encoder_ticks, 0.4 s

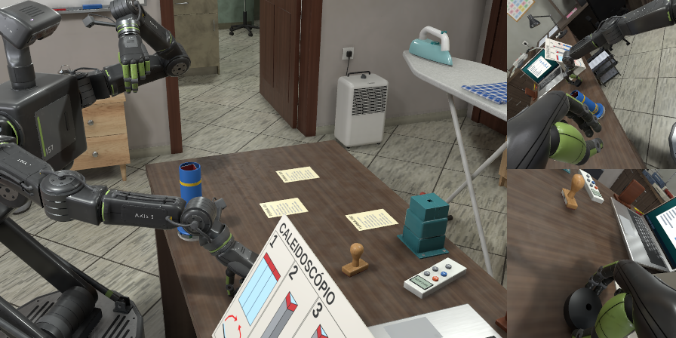R joints 82 25 -83 33 79 -50 6, 731 -287 19, -1 0 -100, 100 7 -1, 57, tips 15 5 125, 24 77 126, 6 77 125, -10 40 66, -22 39 60. L joints 101 41 -38 124 112 -101 36, 283 108 336, 1 -1 -100, -55 84 -1, 7, tips 15 -36 125, 23 -57 125, 6 -58 126, -10 -40 66, -21 -39 60. Torso joints 285. Base. Camera 991 -1218 796, -23 87 -44, 97 26 0
2987,2327,1107,2429,2945,1480,2122,57,15,5,125,24,77,126,6,77,125,-10,40,66,-22,39,60,3198,2517,1616,3457,3319,904,2459,7,15,-36,125,23,-57,125,6,-58,126,-10,-40,66,-21,-39,60,285,0,0,2048

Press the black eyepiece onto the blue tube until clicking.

2995,2332,1108,2437,2943,1469,2126,36,19,56,112,22,54,120,5,53,117,-10,40,61,-20,39,56,3198,2517,1617,3457,3319,904,2459,6,15,-36,125,23,-57,125,6,-57,125,-10,-40,66,-21,-39,59,285,0,0,2048
